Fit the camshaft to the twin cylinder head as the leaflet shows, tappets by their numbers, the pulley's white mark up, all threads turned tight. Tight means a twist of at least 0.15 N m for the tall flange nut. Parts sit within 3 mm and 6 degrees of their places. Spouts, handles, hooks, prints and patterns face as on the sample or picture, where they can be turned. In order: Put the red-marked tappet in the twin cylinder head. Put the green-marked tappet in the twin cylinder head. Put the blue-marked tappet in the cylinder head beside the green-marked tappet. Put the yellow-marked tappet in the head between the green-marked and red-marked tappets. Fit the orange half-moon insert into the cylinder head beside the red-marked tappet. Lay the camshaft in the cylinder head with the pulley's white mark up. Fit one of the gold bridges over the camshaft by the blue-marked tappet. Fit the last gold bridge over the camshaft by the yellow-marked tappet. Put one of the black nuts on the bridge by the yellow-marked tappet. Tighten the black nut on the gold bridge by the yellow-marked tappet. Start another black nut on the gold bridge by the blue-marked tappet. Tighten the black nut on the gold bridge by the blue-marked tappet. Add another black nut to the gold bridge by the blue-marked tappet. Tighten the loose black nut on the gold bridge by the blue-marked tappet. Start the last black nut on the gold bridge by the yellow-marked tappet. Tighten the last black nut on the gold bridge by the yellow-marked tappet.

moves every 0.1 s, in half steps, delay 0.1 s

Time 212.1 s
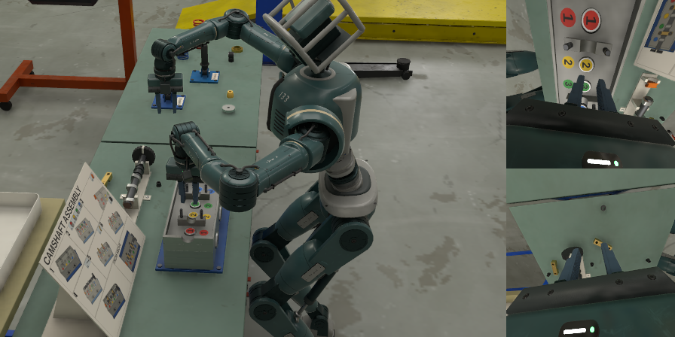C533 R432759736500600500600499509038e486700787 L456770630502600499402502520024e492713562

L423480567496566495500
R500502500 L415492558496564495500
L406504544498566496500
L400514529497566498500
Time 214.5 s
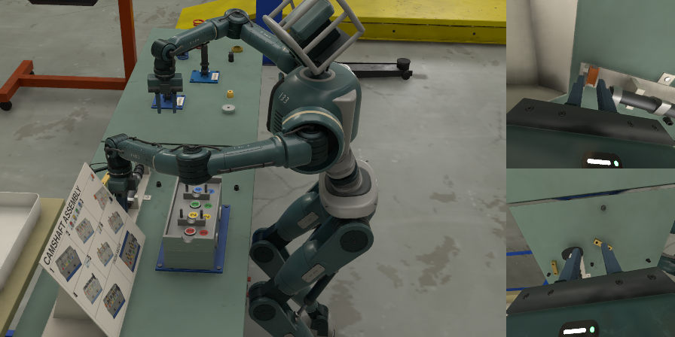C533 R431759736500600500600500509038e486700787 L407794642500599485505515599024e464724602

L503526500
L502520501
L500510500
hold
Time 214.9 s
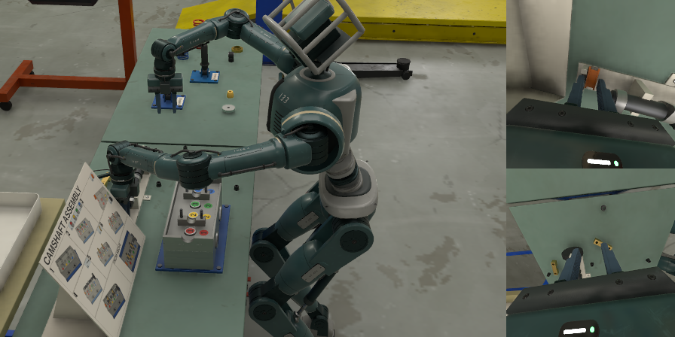C533 R431759736500600500600500509038e486700787 L408799642500599486506514599024e464727601

L500502500
L500500500500500500476
L500500500
hold
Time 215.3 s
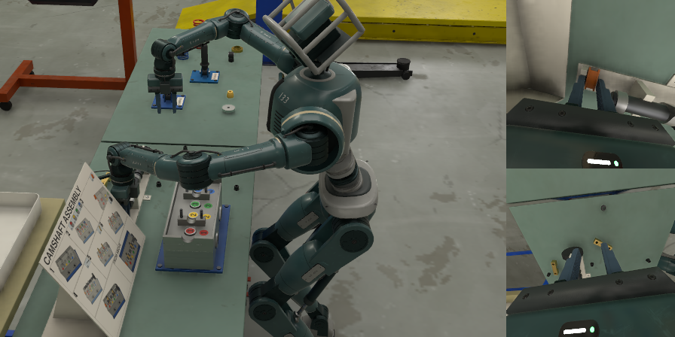C533 R431759736500600500600500509038e486700787 L408800642500599486506514599019e464727602

hold
hold
hold
L500484500
L500462500
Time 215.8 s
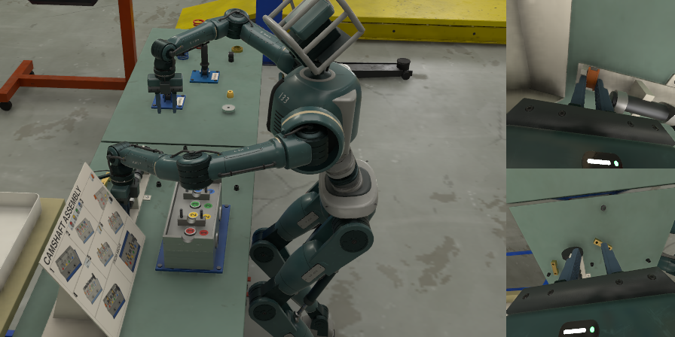C533 R431759736500600500600500509038e486700787 L408799642500599486506514599017e464727601

L500430500
L505406496e505450481
L519398485500500503500e514442463
L537406468500500503500
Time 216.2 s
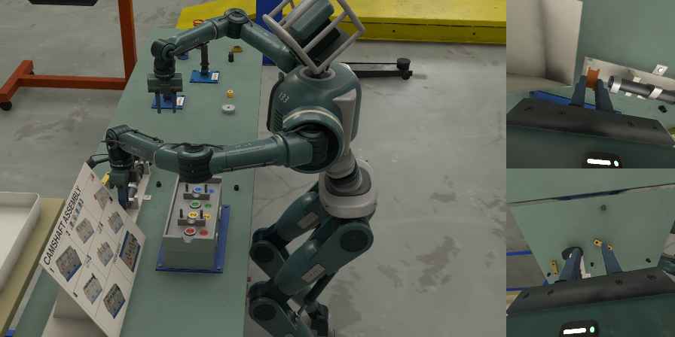C533 R431758736500600500600500509038e486700787 L409783641499599486506514599017e465720599

L554422453502500501500
L564432443500500503500
L573448435500500503500
L576458430500498503500
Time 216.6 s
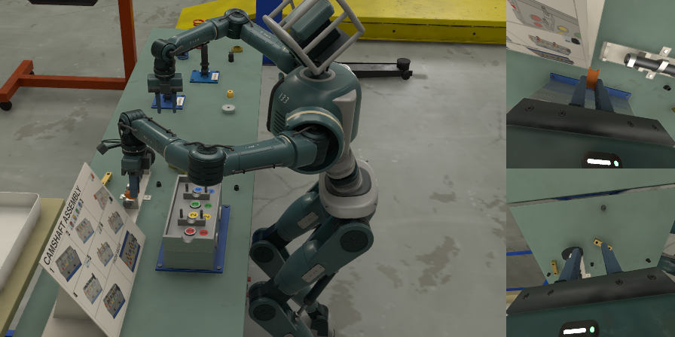C533 R431758736500600500600500509038e486700787 L421767631495599486506514599017e472711584

L581468426e574486416
L583476425502500501500
L581484426500500503500
L581492426500500503500
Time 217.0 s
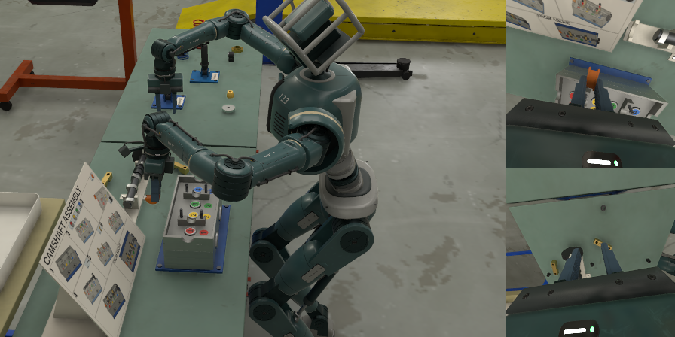C533 R432759736500600500600499509038e486700787 L438760615493599487505513599017e488709566

L584504426
L581514426500500503500
L569528437
L553542450500498503500
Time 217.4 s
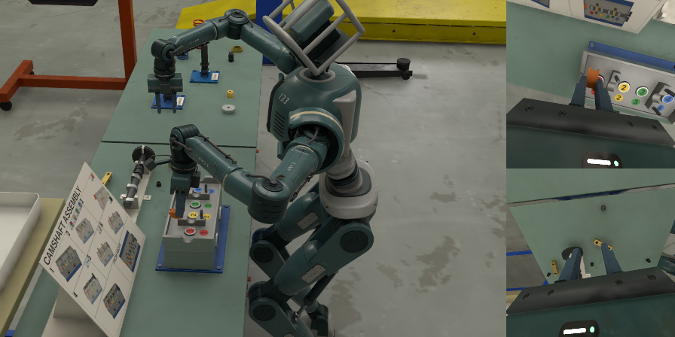C533 R431759736500600500600500509038e486700787 L455761599490599487504513599017e509714552

L530546470
L511538489
L502526497
L500514500
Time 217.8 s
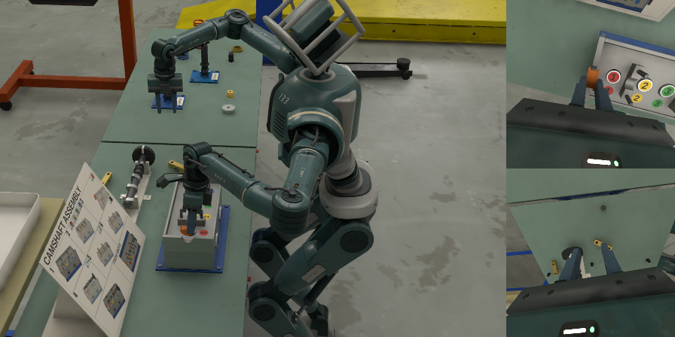C533 R431759736500600500600500509038e486700787 L461770594489599487504513599017e521718548

hold
hold
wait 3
Re499492502 L498504499509502502500e512490497
L498510499516502502500
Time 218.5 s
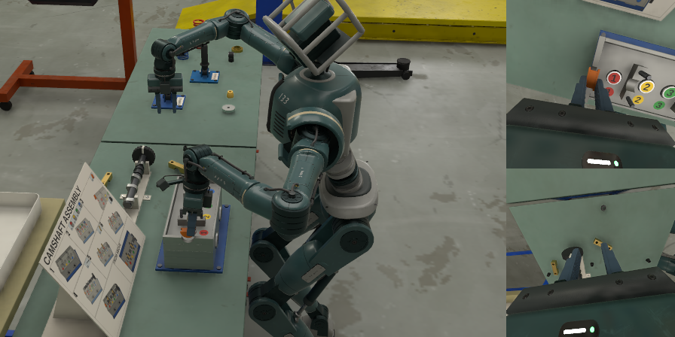C533 R431759736500600500600500509038e486700787 L461771594489599487504513599017e521718548

L498514499513502503500
L500516500
L499514502502500501500
L500514500
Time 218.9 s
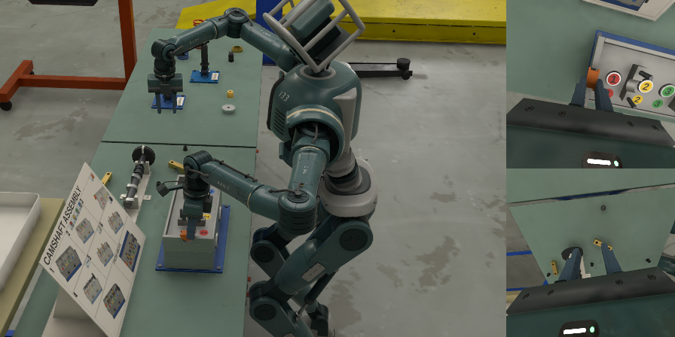C533 R431759736500600500600500509038e486699787 L460773594488599496505505600017e525718547

L500516500501500498500
L502520501
L502522501
L503522500
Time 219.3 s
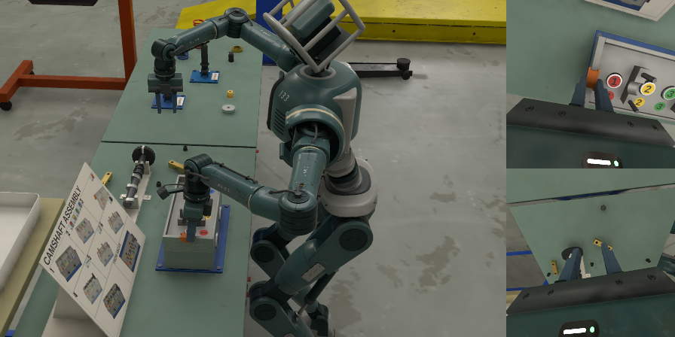C533 R432758736500600500600500509038e486699787 L460775594487599496505505600017e525718547

L503522500
hold
hold
L500520500
L500524500
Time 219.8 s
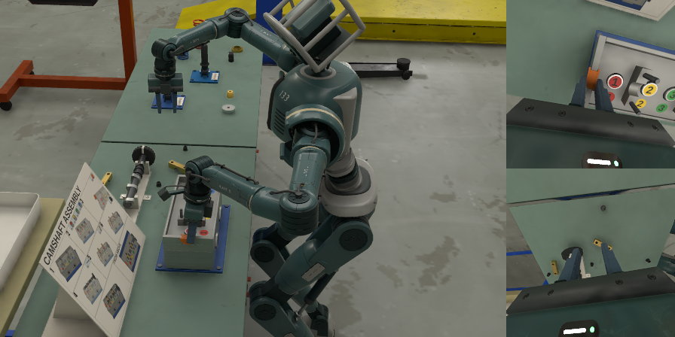C533 R432759736500600500600500509038e486699787 L460777594486599496505505600017e526718547

hold
hold
L500514500
L503504500501502496510
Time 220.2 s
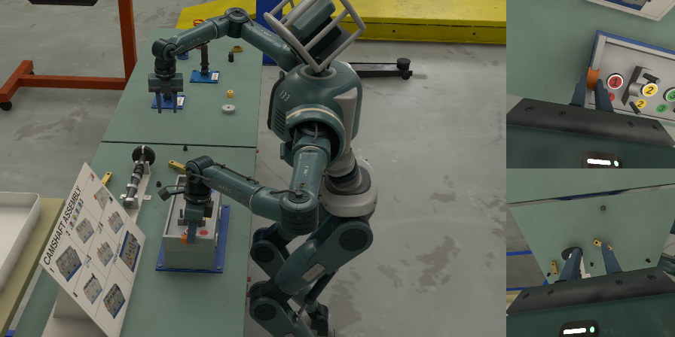C533 R432758736500600500600500509038e486699787 L460777594486599496504505600017e526718547

L502502501501502496508
hold
hold
hold
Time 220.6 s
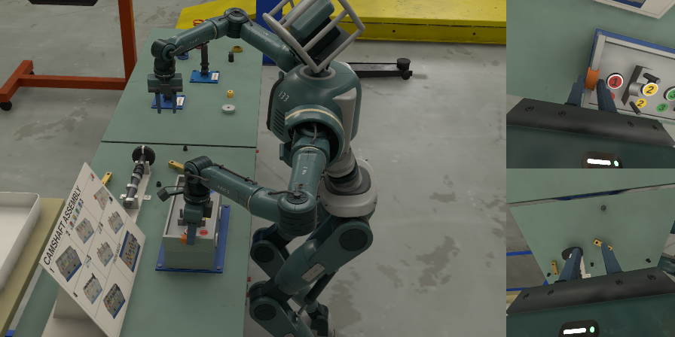C533 R431759736500600500600500509038e486699787 L460777594488599496505505600025e525718547

hold
R490506490497502500500 L500482500500502500500
R476512479493504500540 L498462503500506500514
R459526461486506499540 L486440522500520503500
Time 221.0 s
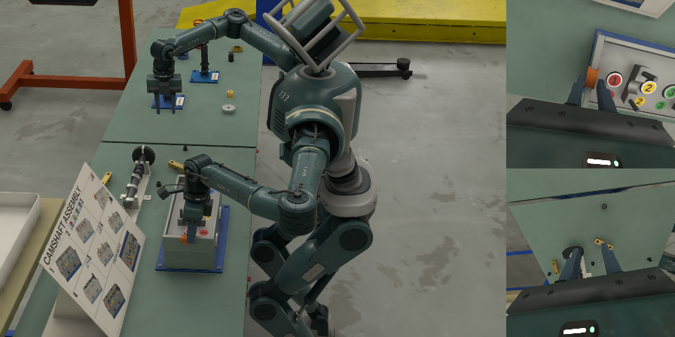C533 R430759734500600499600500508038e486700786 L461774594488599496506505600025e525718547

R445540450481510498540 L473428542502536504500
R439552445478512499540 L459438567502544504500
R440560444477512500500 L448454584503546502500e411474530
R453564456479510501500 L442474592503546502500e408470538
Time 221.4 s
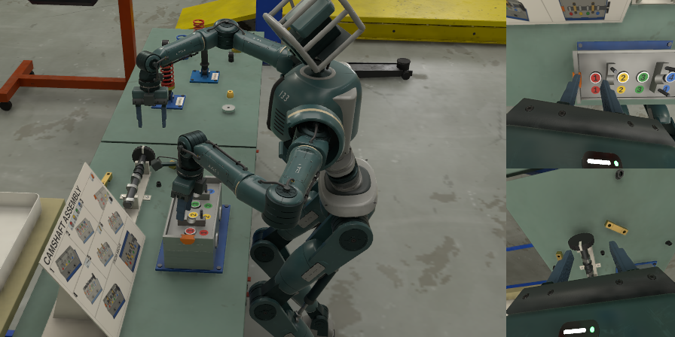C533 R419768723501599485600499501071e478706779 L454761605485599501532504595039e517715549

R469564469483508502500 L441484596502548504500
R485550483489506501500 L442494599502546504500
R495534494 L442502599505546504500
R499520502 L440508598506548502500
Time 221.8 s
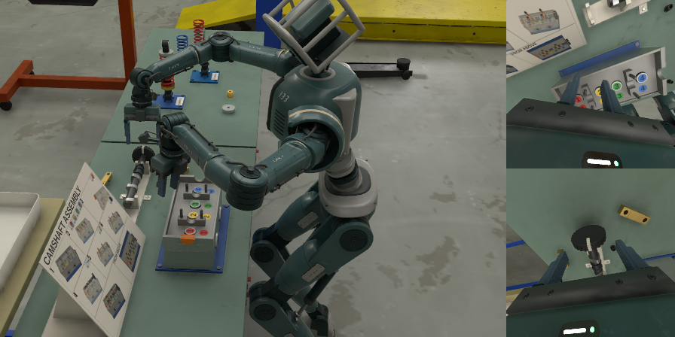C533 R413780717500597474600499496088e474715773 L441758626485599508563503578039e497710559

R499510502 L441514596506546502500
L441518596505546504500
L441520596505546504500e434508576
L443526595504546501500e440508582
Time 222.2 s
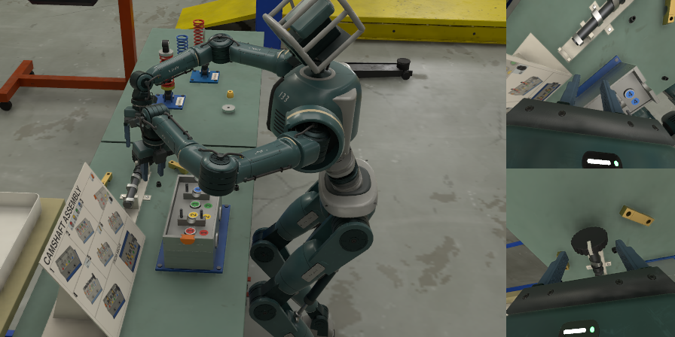C533 R413782717500597474600499496088e474717773 L429761647489598516586501551039e480711574

L444532593504546501500
L444538590506546502500
L446542587506546502500
L454550573504544501500
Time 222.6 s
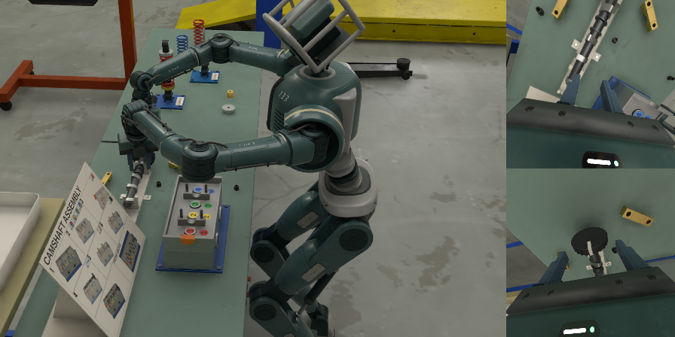C533 R413782718500597474600499496088e474717773 L417768667496597523598500519039e468714593

L463558562504538501500
L477552533503524502500
L490542510502512501500
L497526498
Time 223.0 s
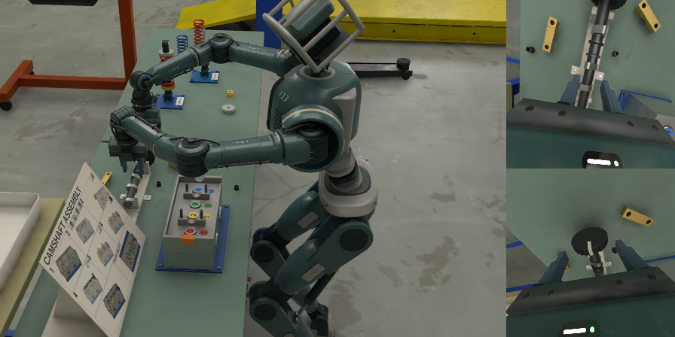C533 R413782718500597474600499496088e474717773 L411779678502597525600500495039e462722609

L500516497
hold
hold
hold
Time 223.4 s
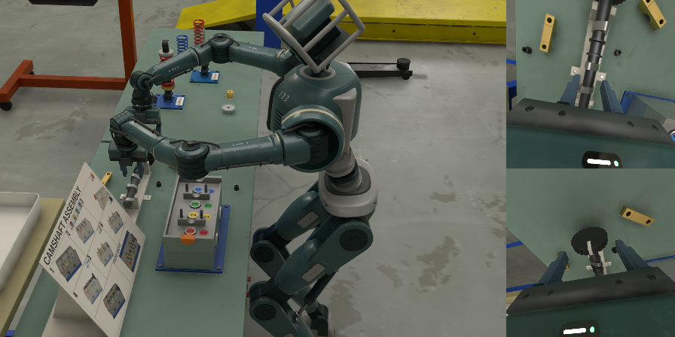C533 R413782718500597474600499496088e474717773 L411782678502597526600500494039e462724610

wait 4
R502500501
hold
hold
hold
R500514497499500502500 L500512500e500496500
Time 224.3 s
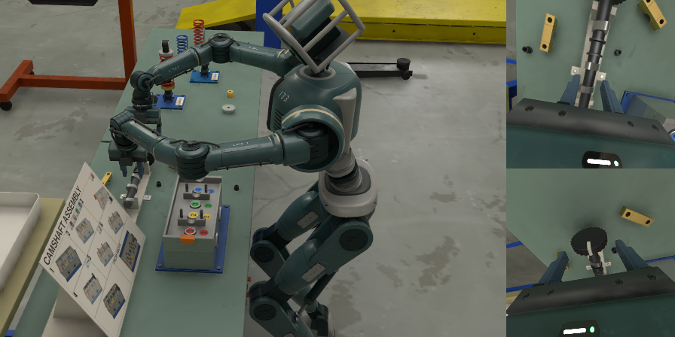C533 R413782718500597474600499496088e474717774 L411782678502597526600500495039e462724609

R500528497 L500528500e500508503
R501540498 L499540502499500502500e501520506
R500542497 L500546500e501522506
R500540500 L500542500e502520504
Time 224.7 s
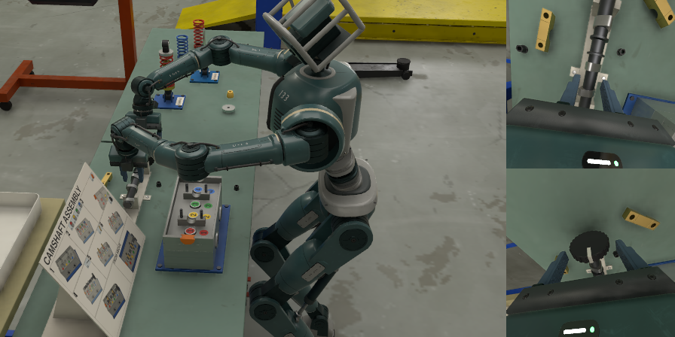C533 R413788717499596474600500496088e474719773 L411788678501597525600500495039e462726610

R499530502 L500528500e500512503
R500516500 L500514500
L500504500
hold
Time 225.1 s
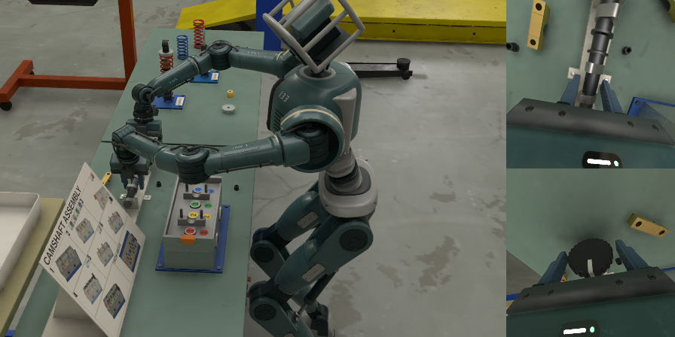C533 R413793717499596474600500496088e474723773 L411794678501597525600500495039e463728611

R500498500502500501460 L502500501500500500462
R500500500502500501460 L500500500
R500500500500500500460
R500500500500500500460
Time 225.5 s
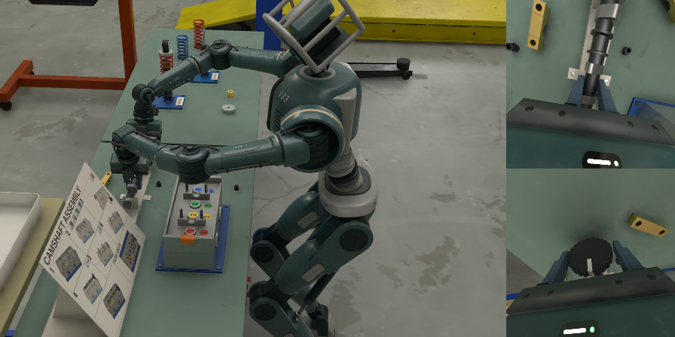C533 R412793717498597474600501496074e474722773 L411794678501597525600500495025e463728611

R503500500500498500490
R503500500500498500490
R503500500498498499490
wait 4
R503486500 L500488500
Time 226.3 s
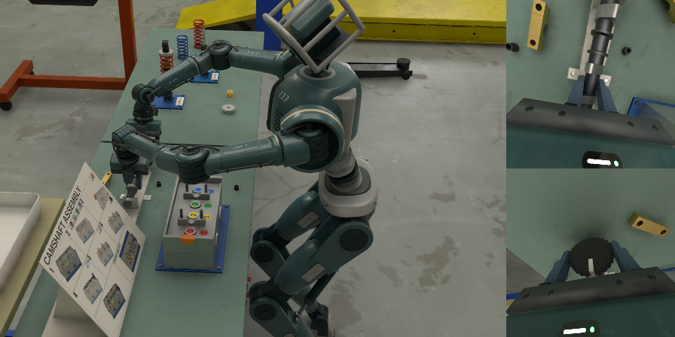C533 R412793717498597474600501496073e474722773 L411794678501597525600500495024e462728611

R503472500 L501472498
R507446498 L502446497
R512428491 L509428492
R528420473e504452508 L525420474
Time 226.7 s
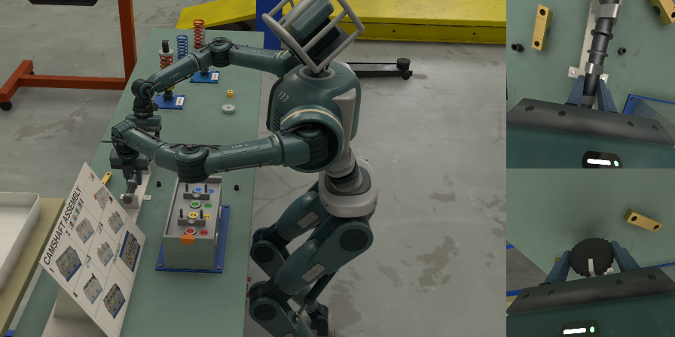C533 R413787717499597474600500495073e474720773 L411787678502597526600500494024e463727609

R546424457 L543424457
R557434445 L557434445500500500500
R562444442e504484505 L562444442e531468420
R563452440e502468497 L563450440e534470423
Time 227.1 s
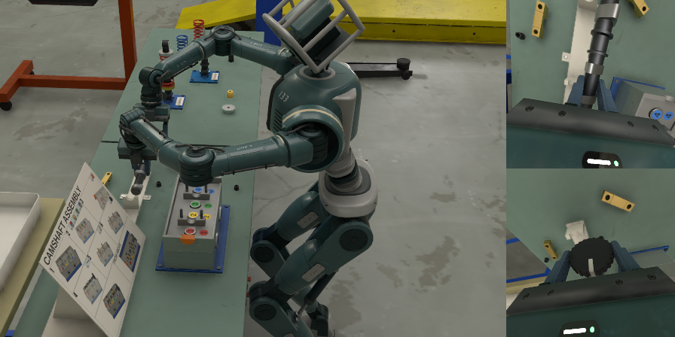C533 R423773708499597475600500496073e476711775 L421774668501597526600500495024e466720596

R566456437496498499500 L567454438e541476423
R569460437 L569458437e547484425
R570464435 L569462437498500499500e549482432
R570468435497498498500 L570466435
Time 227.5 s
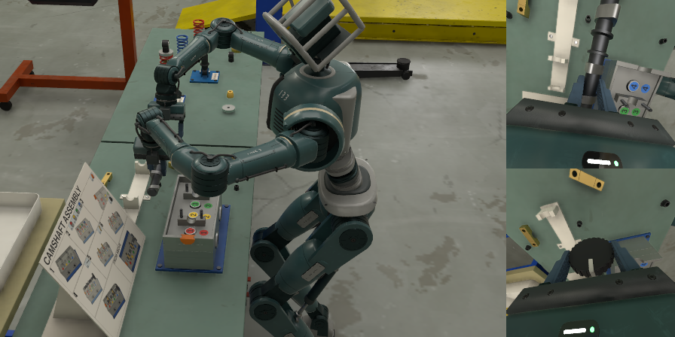C533 R437765695499597475600500496073e476703774 L435766655501597526600500495024e475715579

R568468434 L570468435
R572474432 L572474432
R571480433 L571480433
R566492437 L567490438
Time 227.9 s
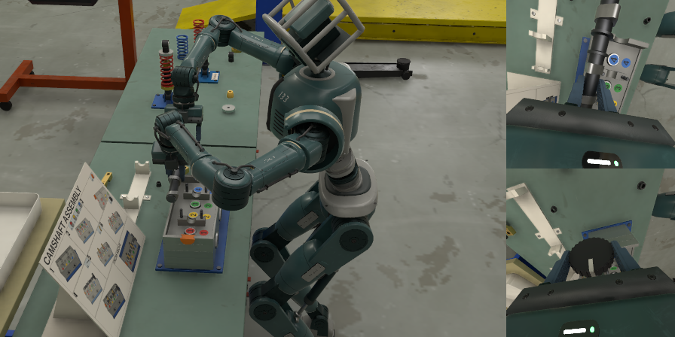C533 R452760681500597475600499496073e475699768 L449761640502597526600499495024e488714565

R558502444 L559502447
R541518463 L541518463
R522532481497498498500 L522530481
R508536493 L506534495
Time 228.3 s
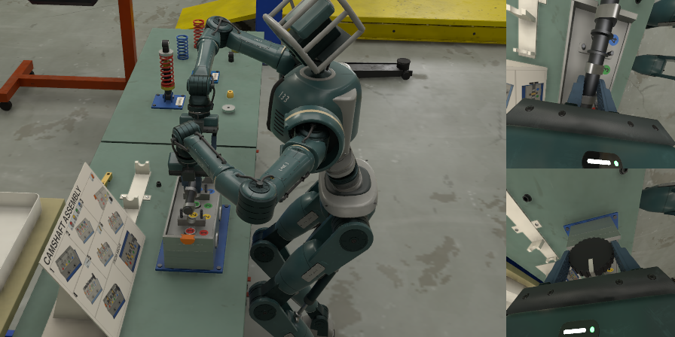C533 R463763671500597475600499496073e472697759 L460763630502597526600499495024e502716555

R501528498 L501528498
R503516500e498502493 L500516500
R503506500e499496494 L500506500
Re500500497
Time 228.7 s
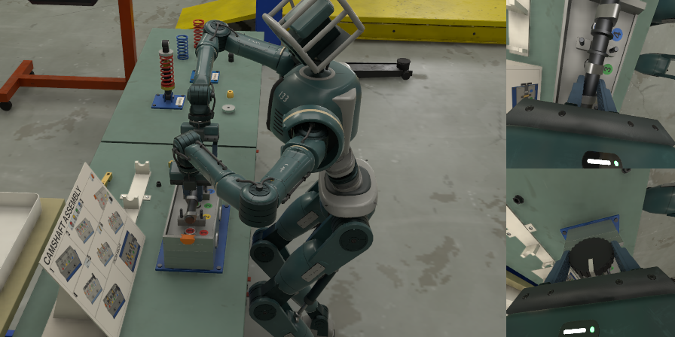C533 R463769671500597474600498496073e471700758 L460770630503597526600499495024e504718555

hold
L500496500
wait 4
L502494501
R503494500
hold
hold
hold
R503500500 L500500500
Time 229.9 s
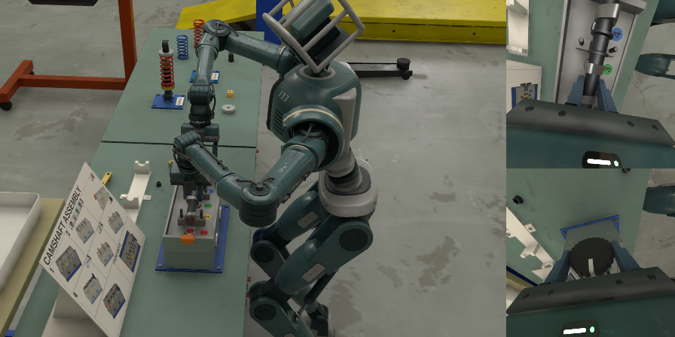C533 R463770671500597474600499496073e471699758 L461770630502597526600499495024e504718554

R503504500 L500504500
R503508500497498500500 L500508500
R502512501 L500510500
R502514501 L500512500
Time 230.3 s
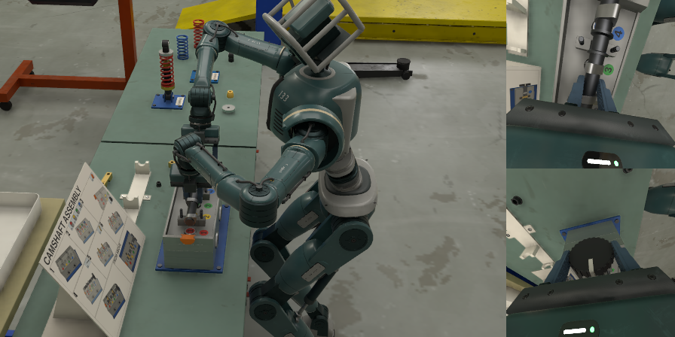C533 R463771671500597474600499496073e471700758 L461772630502597526600499495024e504718554

R502514501 L500514500
R502514501 L498512499499502502500
R503514500 L500512500
R503512502 L500512500
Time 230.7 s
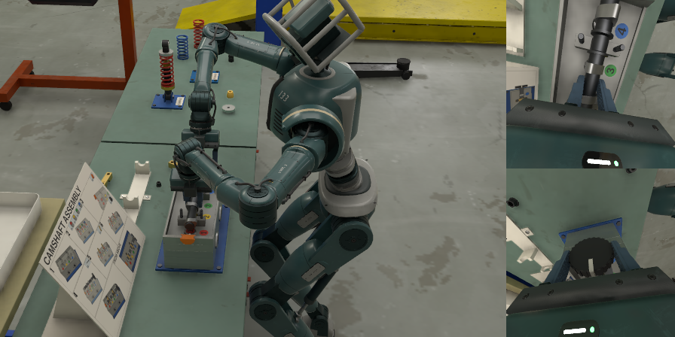C533 R463775671500596473600499495073e470702758 L460775630502597525600499495024e504719555

R502512501 L500510500
R502506501 L501506498
hold
hold
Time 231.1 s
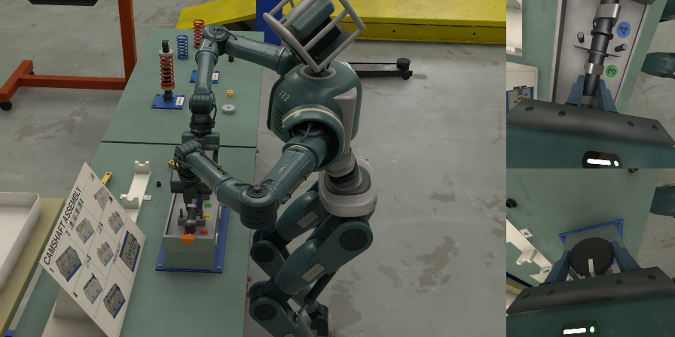C533 R463777671499596473600499495073e470703758 L460777630502597525600500495024e503720555

R500496500498498499500 L498498499500500500500
hold
hold
R500496500
L500496500500500500500
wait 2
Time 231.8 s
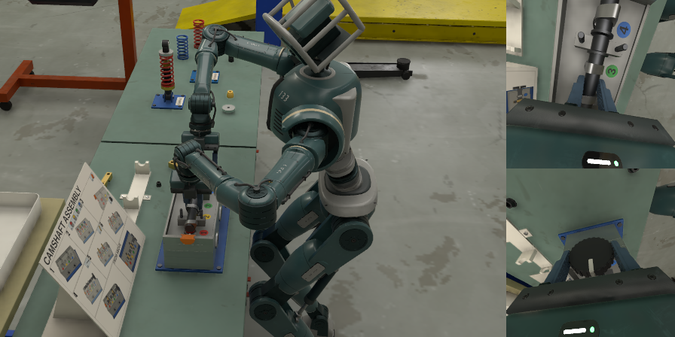C533 R463777671500596473600499496073e470704758 L460777630502597525600499495024e503720555

hold
hold
R502496501498498499500
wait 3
R500500500500500500511 L500500500500500500510
L500500500500500500509
hold
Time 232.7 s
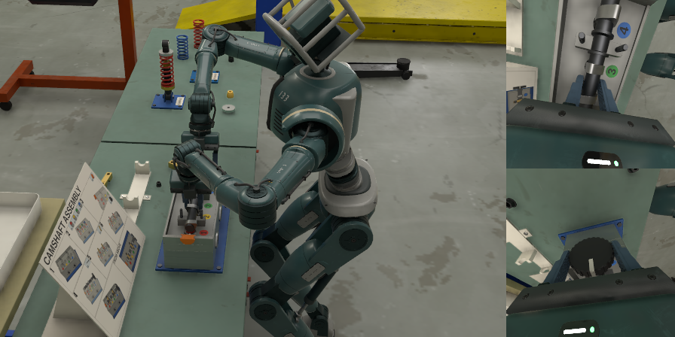C533 R463777671500596473600499496079e470704758 L460777630502597525600499495032e503720555

hold
hold
hold
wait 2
R499500502502500501500 L500500500499500502500
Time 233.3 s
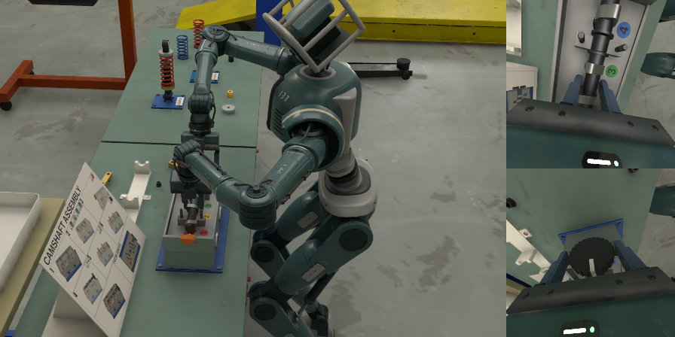C533 R463777671500596473600498496084e470704758 L460777630502597525600499495033e503720555

hold
R500500500502500501500
L500500500
hold
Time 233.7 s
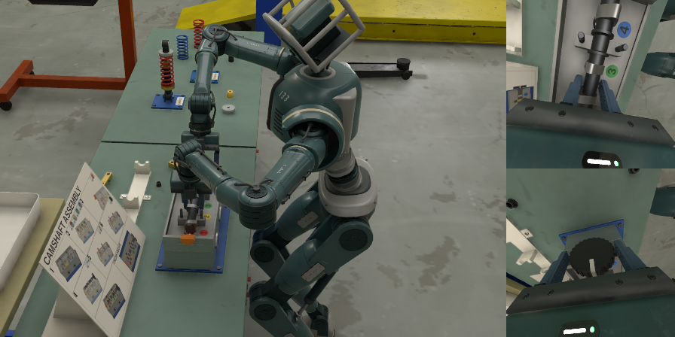C533 R463777671500596474600499496084e470703758 L460777630502597524600499495033e503720555

hold
R502492501 L501492498
R503482502501500498500 L502482497
R505458516507500498500 L503456490494500501500
R504436538513500500500 L505428481484500501500
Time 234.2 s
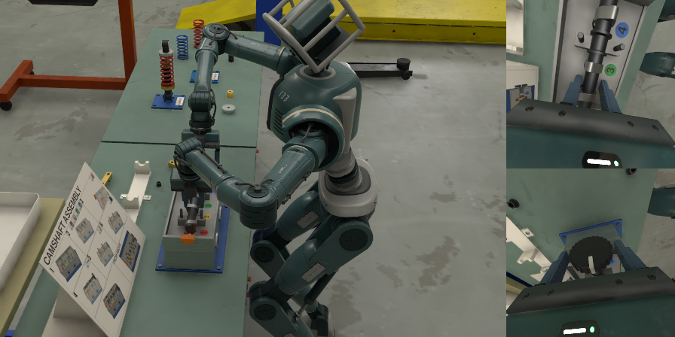C533 R464774672500597475600499496084e470702758 L461774629502597524600499495033e503720555

R505432562517500501500 L509412474479500501500
R508440582518500499500 L513408470477500500500
R507452593518500499500 L513414467479500501500
R507462599518500499500 L510426470482500501500
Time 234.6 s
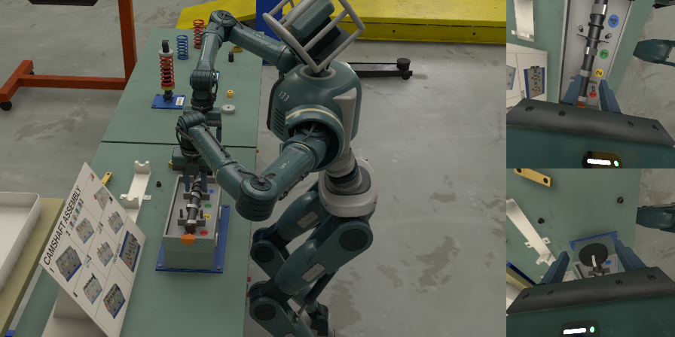C533 R465761686500599486600499496084e475694765 L463755623501600509600500495033e502714555

R507478596517500498500e539480558 L508448476486500502500
R506490588516500499500 L505466484490500500500
R505502566513500500500 L504484491e499484504
R504506541508500499500 L500494497e503488500
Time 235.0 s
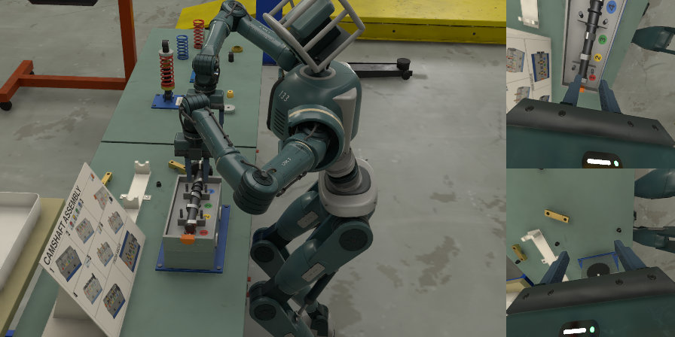C533 R466756705500600498600500495084e483690778 L464745619500600500600500495033e502710556

R501506521 Le500498500
hold
hold
hold
